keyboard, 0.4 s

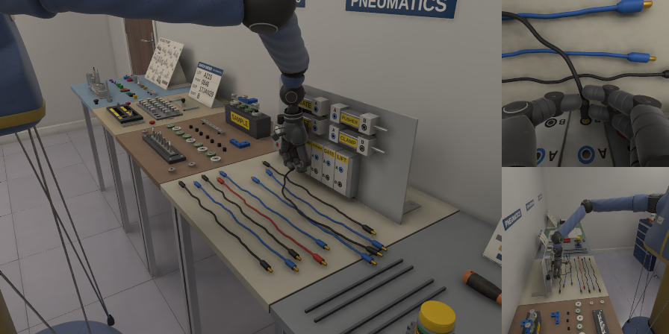R 136 593 1209, 7 100 4, -41 -1 91, 4, tips 0 -16 159, 15 5 160, -15 15 161. Base. Camera 639, -1 43 90, 100 3 0

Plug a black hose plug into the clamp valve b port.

> d4 r2 w3 q2 l1 x4 thumb 0 1 -1 index 0 0 -1 middle 0 -1 -1
